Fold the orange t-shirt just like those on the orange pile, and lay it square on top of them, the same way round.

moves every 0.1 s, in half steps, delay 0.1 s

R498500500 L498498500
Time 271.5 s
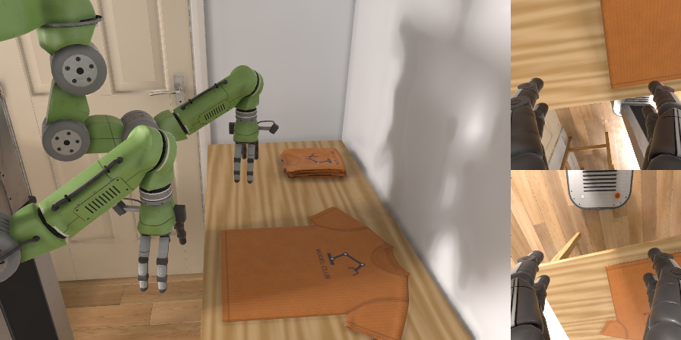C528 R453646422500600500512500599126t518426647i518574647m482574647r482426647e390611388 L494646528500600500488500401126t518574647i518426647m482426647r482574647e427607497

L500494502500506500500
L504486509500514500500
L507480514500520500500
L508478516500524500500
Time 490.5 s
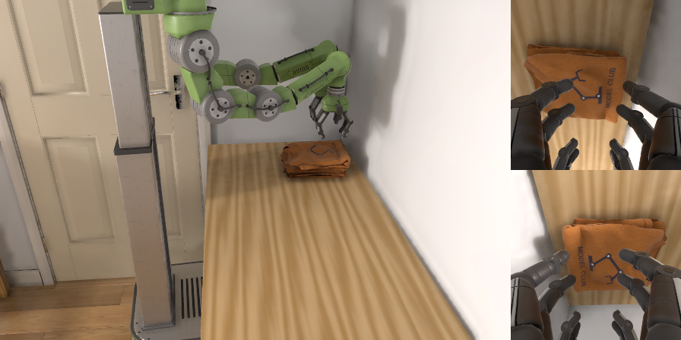C528 R571654608501600509400501495059t518461647i518536647m482536647r482465647e506610564 L570654638502600491600499505058t518539647i518465647m482465647r482536647e493607638

R507528498t500502500i500498500m500498500r500501500 L507528498t500498500i500501500m500501500r500498500
R507528498t500505500 L507528498t500496499i500505499m500505499r500495499
R507526498500500500500 L507526498502500500500t500498501i500496501m500495501r500504501
R505526497 L504526499
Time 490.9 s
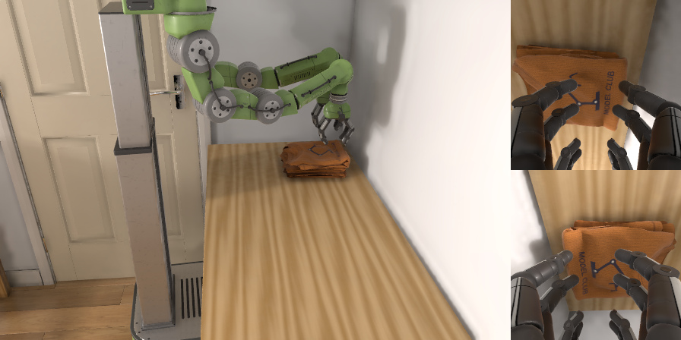C528 R573660607500600509400501495052t518465646i518533647m482533646r482467646e507612564 L572660638501600491600499505049t518534646i518469646m482470646r482531646e494610638

R502526499 L504526499
R502524499m500501500 L502524499500500500500m500498500
R502522500 L502522499
R500522498500500500500 L500520500
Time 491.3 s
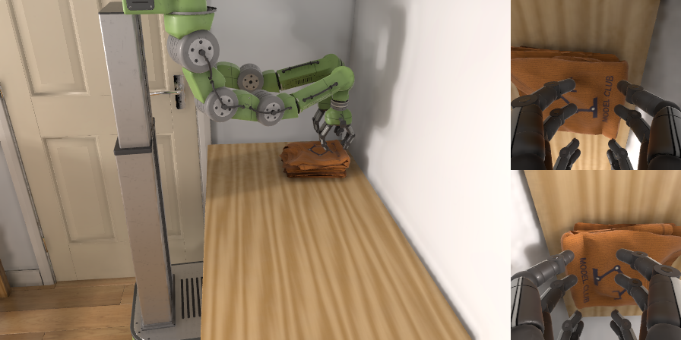C528 R574665607500600509400500495052t518466646i518533647m482533647r482466647e507614564 L573665638501600491600500505051t518534647i518466647m482466647r482534647e495611638

R500520498 L498520500
R499518498 L498516500
R498512500 L499514498500500500500
R498506500 L500506500
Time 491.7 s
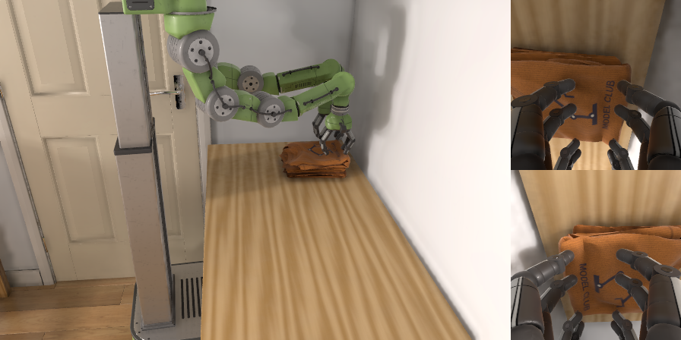C528 R575670607500600509400500495052t518466646i518533647m482534647r482466647e507615564 L573670638501600491600500505052t518534647i518466647m482466647r482534647e495613638

R498502500 L498502500
hold
hold
hold
R499502498 L498502500
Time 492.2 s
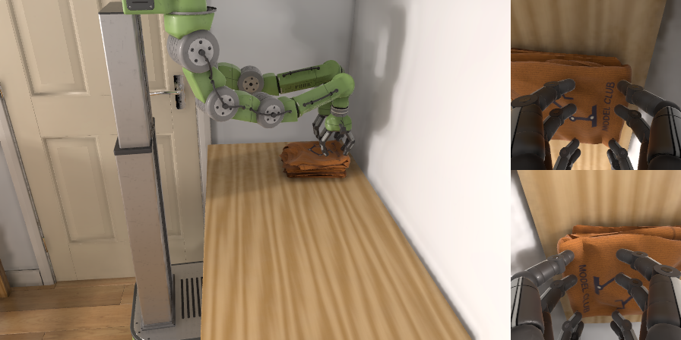C528 R575670607500600509400500495052t518466646i518533647m482534647r482466647e507616564 L573670638501600491600500505052t518534647i518466647m482466647r482534647e495613638

R499508498 L498508500
R499510498 L498510500
R498510500 L499510498
R498510500 L499510498
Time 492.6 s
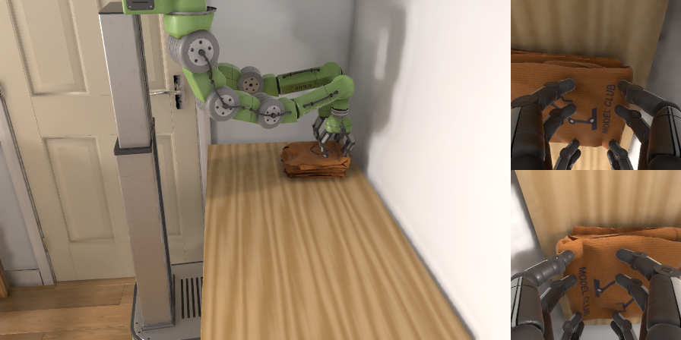C528 R575672607500600509400500495052t518466646i518533647m482534647r482466647e507616564 L573672638501600491600500505052t518534647i518466647m482466647r482534647e495614638

R496510499500498500500 L498510500
R496508499 L496510499500498500500
R499510498 L496508499
R499510498 L498510500
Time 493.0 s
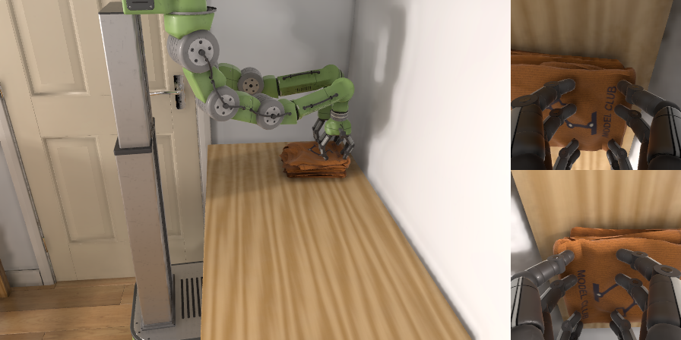C528 R575675607499600509400500494052t518466646i518533647m482534647r482466647e507617564 L573675638501600491600500506052t518534647i518466647m482466647r482534647e495615638

R499510498 L498510500
R498510500 L498510500
R498510500 L496510499
R496510499 L498510500
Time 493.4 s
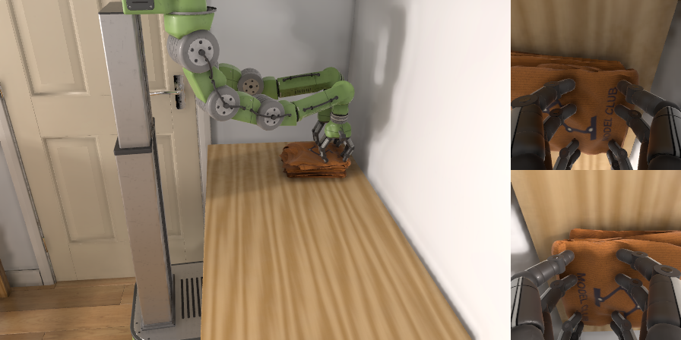C528 R575677607499600509400500494052t518466646i518533647m482534647r482466647e507617564 L573677638501600491600500506052t518534647i518466647m482466647r482534647e495615638

R497508497 L499510498
hold
R499502498
Ri500501500 Lt500501499
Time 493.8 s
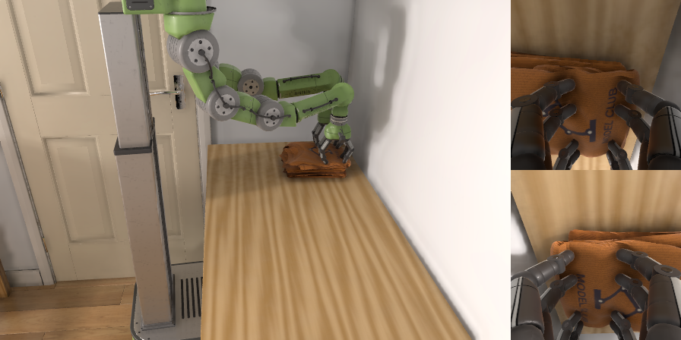C528 R575678607500600509400500494052t518466646i518533647m482534647r482466647e507618564 L573679638501600491600500506051t518534647i518466647m482466647r482534647e495616638

Rt500501500
hold
Lt501501500
Lt501500500
hold
R498496500 L498496500
R498488500 L498488500i500499500
R498480500 L498480500
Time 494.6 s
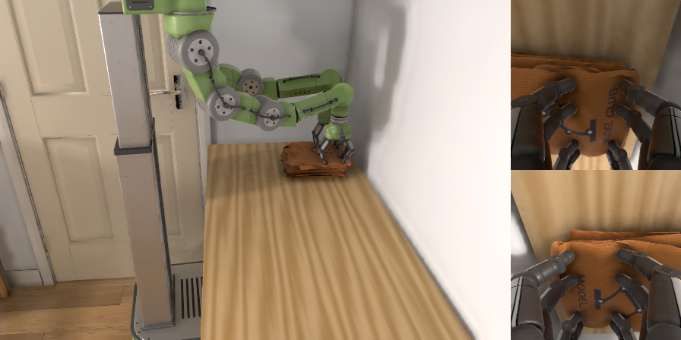C528 R575678607500600509400500494052t518466646i518534647m482534647r482466647e507618564 L573678638501600491600500506052t519534646i518466647m482466647r482534647e495616638

R498478500 L496476499t499500501
R498476500 L496476499500502502500
R498476500500502502500 L498478500
R498482500 L500480500
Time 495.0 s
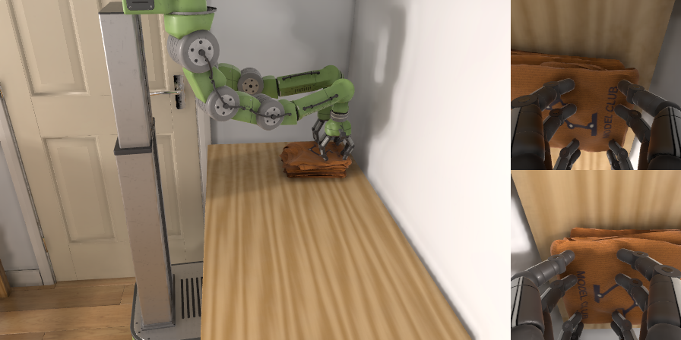C528 R575674607500600509400500494052t518466647i518534647m482534647r482466647e507617564 L573674638500600491600500506053t518534647i518466647m482466647r482534647e495615638

hold
R499496498
hold
hold
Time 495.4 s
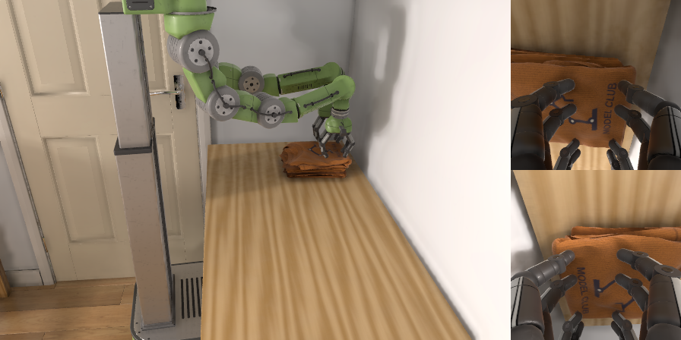C528 R575672607499600508400499495052t518466647i518534647m482534647r482466647e508616564 L573672638500600491600501505053t518534647i518466647m482466647r482534647e496613638

R496490499t500494500i500505500m500506500r500494500 L496490499t500505500i500495500m500495500r500505500
R496482499500500498500t500488500i500511500m500511500r500489500 L496480499500500498500t500511500i500490500m500489500r500511500
R496474499t500484500i500516500m500516500r500484500 L498474501t500516500i500485500m500484500r500516500
R496472499t500482500i500518500m500518500r500482500 L498472501t500517500i500482500m500482500r500518500
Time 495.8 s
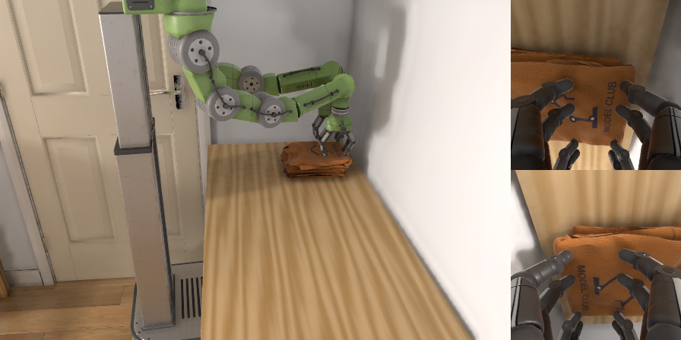C528 R575670607499600509400500495061t518461647i518538647m482538647r482462647e508615564 L573670638500600491600500505061t518539647i518462647m482462647r482538647e495613638

R496470499t500482500i500519500m500519500r500481500 L496470501t500518500i500481500m500481500r500519500
R496470499t500485501i500519500m500519500r500481500 L494470499t500516500i500481500m500481500r500519500
R494468499500500498500t500483500i500519500m500519500r500481500 L494468501500500498500t500518499i500481499m500481499r500519499
R492466498t500488500 L494466501i500486499m500486499r500514499
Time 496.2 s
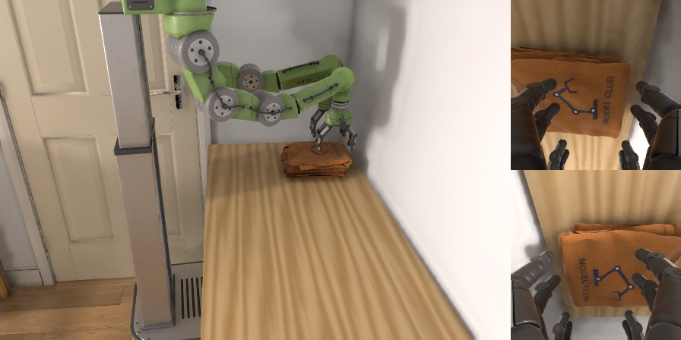C528 R574664607500600509400500495106t518439647i518560647m482560647r482439647e508614564 L573664638501600491600500505105t518561647i518440647m482440647r482560647e495611638

R490466498t500492499i500507499 L492464500
R492464498500498498500t500496500m500502500 L490464500t500503500
R492464498t500499500 L492464500500500498500
R490462498 L491462502
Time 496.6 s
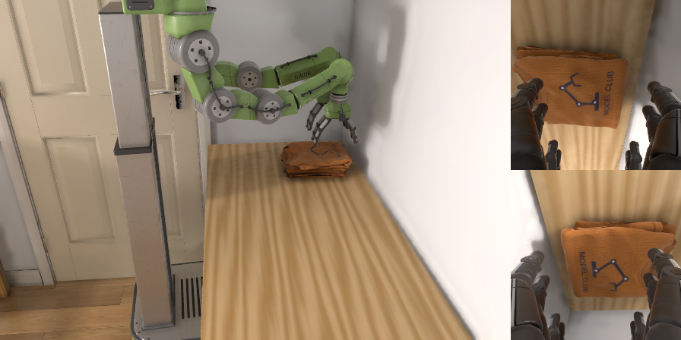C528 R573657607501600509400502494126t518426647i518573647m482574647r482426647e506612564 L571657638502600491600499505126t518573646i518426646m482426646r482574646e494608638

R488464497500500498500 L487464501500500498500
R484466496 L485464501
R483466496499502498500 L484466500500500498500
R481468495499500498500 L479468501500500498500
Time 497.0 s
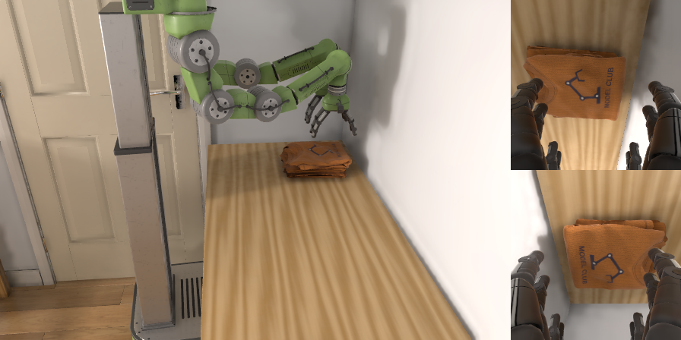C528 R571650607503599510400503494126t518426647i518574646m482574647r482426647e505610564 L570650639504600492600497505126t518574647i518426646m482426646r482574646e492606638

R480470497500500498500 L479470503500500498500
R478472497500500498500 L479472503500500498500
R478474497 L477474501
R479476495500500498500 L477476501500500498500
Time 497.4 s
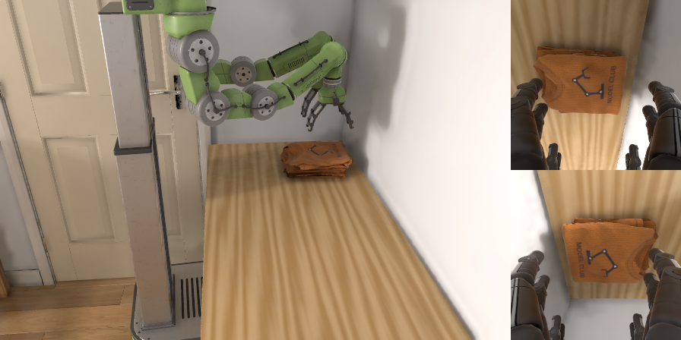C528 R567644606505599510400506495126t518426647i518574646m482574647r482426647e502608563 L566644640506600492600495505126t518574647i518426646m482426646r482574646e488604638

R479478495 L479478501
R478480497 L479480503
R481482495498500500500 L481482502498500500500
R483486496e489486495 L483484502e495498503
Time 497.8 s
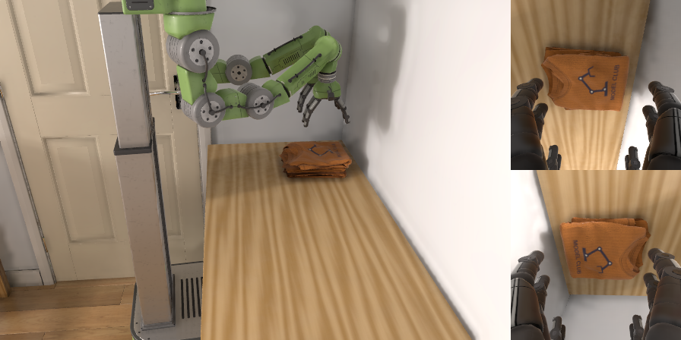C528 R563639606506599510400507495126t518426647i518574646m482574647r482426647e498607562 L561639640507599492600493505126t518574647i518426646m482426646r482574646e483602638

Re493490496 L490490500500500500500e496496499
R496496499500500500500 Le500496500
hold
L498498500
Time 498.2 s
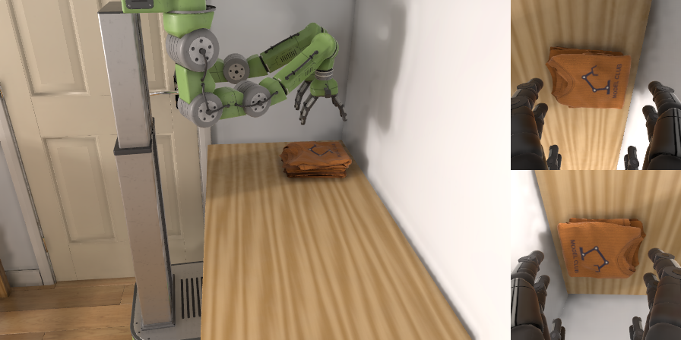C528 R561637605506599509400507495126t518426647i518574646m482574647r482426647e497605561 L559637640508599492600493506126t518574647i518426646m482426646r482574646e483602638

hold
R496490499 L496490499
R496474499e500478500 L496476499e502476500
R498458500e500460500 L498460500e502460500
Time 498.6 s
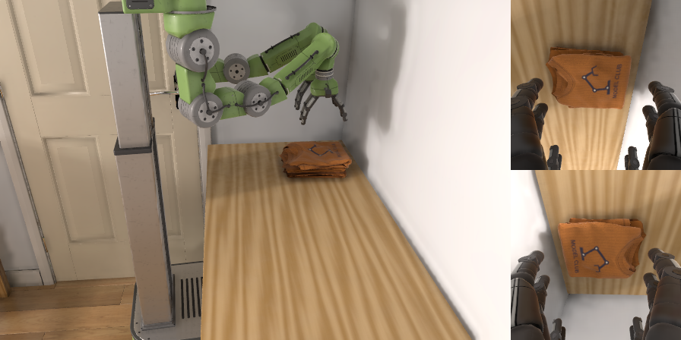C528 R561637605506599509400507495126t518426647i518574646m482574647r482426647e497605561 L559637640507599492600493505126t518574647i518426646m482426646r482574646e483601638

R499446498e502450500 L498446500e502450500
R497444497e502448500 L498444500e504448501
R498448500e502450500 L499446498e502450500
R498452500e502452500 L499450498e502452500
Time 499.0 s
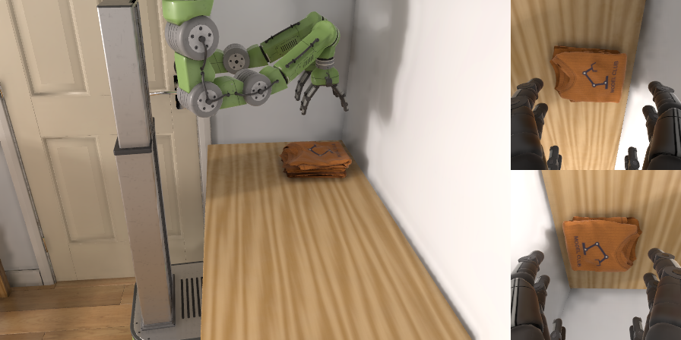C528 R561626605507599509400507495126t518426647i518574646m482574647r482426647e497595561 L559626641507599492600493505126t518574647i518426646m482426646r482574646e483591638

R498454500e502456500 L499454498e502456500
R499456498e500458500 L498458500e502458500
R499460498e500460500 L496460499e500460500
R496466499e500464500 L496464499e500464500
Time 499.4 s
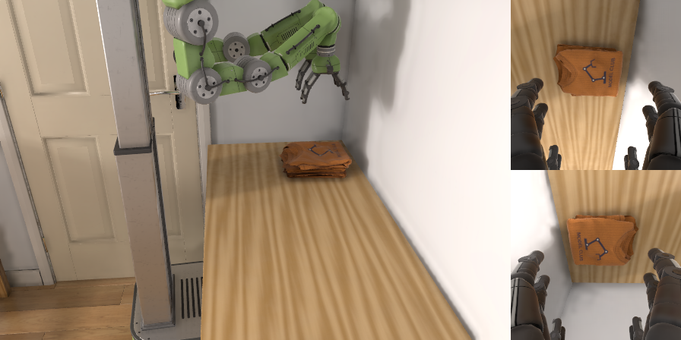C528 R561616605507599509400507495126t518426647i518574646m482574647r482426647e497583561 L559616640507599492600493506126t518574647i518426646m482426646r482574646e483579638

R496480499e499478498 L499478498e500478500
hold
hold
L498498500
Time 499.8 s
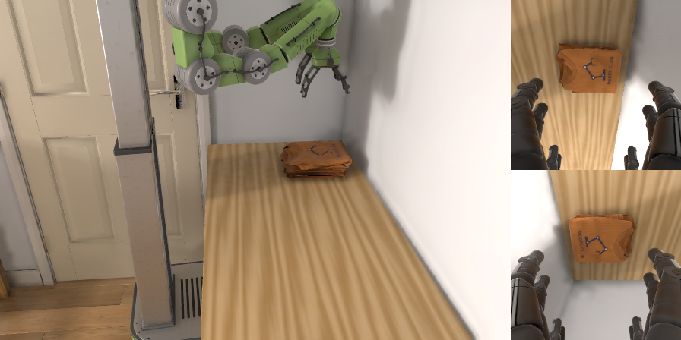C528 R561612605507599509400507495126t518426647i518574646m482574647r482426647e497580561 L559612640507599492600493506126t518574647i518426646m482426646r482574646e483577638

hold
hold
hold
hold
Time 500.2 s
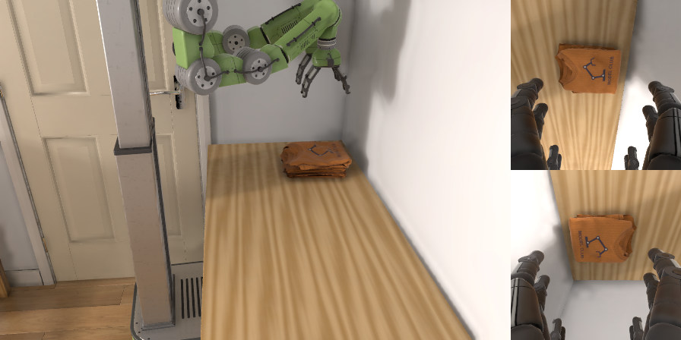C528 R561612605506599509400507495126t518426647i518574646m482574647r482426647e497580561 L559612640507599492600493506126t518574647i518426646m482426646r482574646e483577638

hold
hold
hold
hold
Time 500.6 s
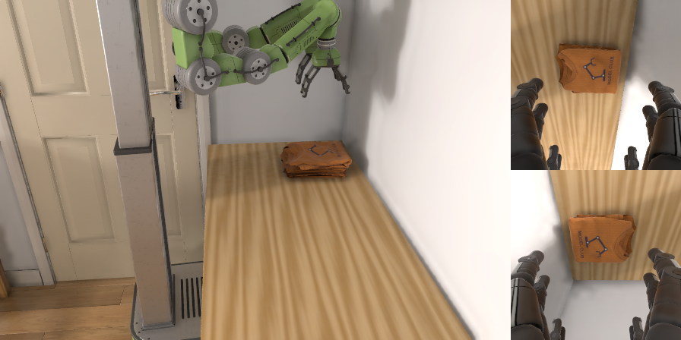C528 R561612605506599509400507495126t518426647i518574646m482574647r482426647e497580561 L559612640507599492600493506126t518574647i518426646m482426646r482574646e483577638

hold
hold
hold
hold
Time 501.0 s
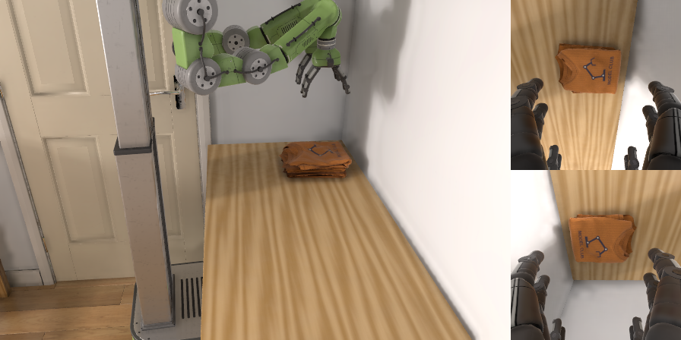C528 R561612605506599509400507495126t518426647i518574646m482574647r482426647e497580561 L559612640507599492600493506126t518574647i518426646m482426646r482574646e483577638

done
